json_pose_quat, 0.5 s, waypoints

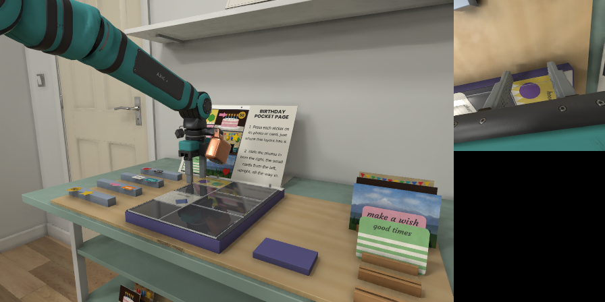R 768 -155 45, 0 0 -100, 96 -28 0, 56. Camera -8 -464 288, 95 26 -19, 26 -97 0
{"arm": {"position": [0.768, -0.155, 0.045], "rotation": [0.000, -0.800, -0.600, 0.000], "gripper": 0.056}}

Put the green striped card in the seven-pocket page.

{"arm": {"position": [0.758, -0.167, 0.076], "rotation": [-0.011, -0.797, -0.603, 0.023], "gripper": 0.022}}
